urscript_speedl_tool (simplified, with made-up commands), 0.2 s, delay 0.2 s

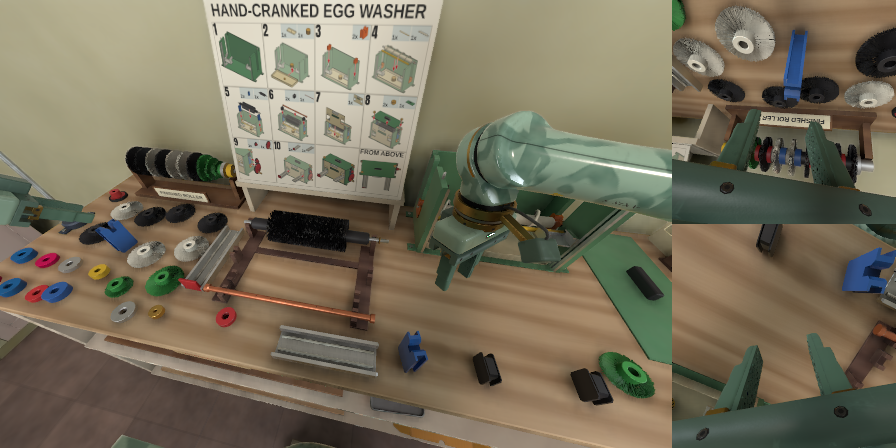R 202 331 208, 5 99 -15, -89 -2 -46, 44. L -547 321 354, 33 77 55, -86 0 51, 45. Base. Head 11 45. Camera 455, 0 71 71, 100 0 0

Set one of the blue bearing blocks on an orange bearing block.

right: speedl(in_tool([0.082, 0.146, 0.014, -0.08, 0.18, 0.57]), a=5)
right: rq_move(152)
left: speedl(in_tool([0.000, 0.000, 0.000, 0.00, 0.00, 0.00]), a=5)
left: rq_move(151)
set_base([0.000, 0.000, 0.00])
set_head([0.00, 0.00])
